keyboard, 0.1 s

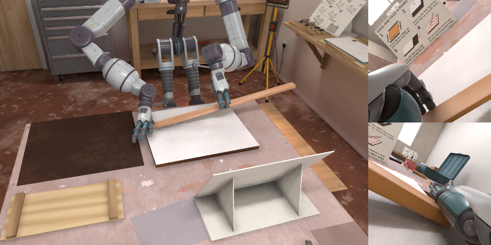R -169 951 1198, 2 88 -47, -18 -46 -87, 33, tips 67 130 91, 37 177 119, 6 189 125. L 197 812 1322, 17 99 2, -28 3 96, 28, tips 17 -32 153, 30 -80 154, 6 -81 154. Base. Camera 1678, 1 57 82, 100 -2 0

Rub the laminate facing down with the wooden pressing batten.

R> d6 s20 L> d6 s20 x15
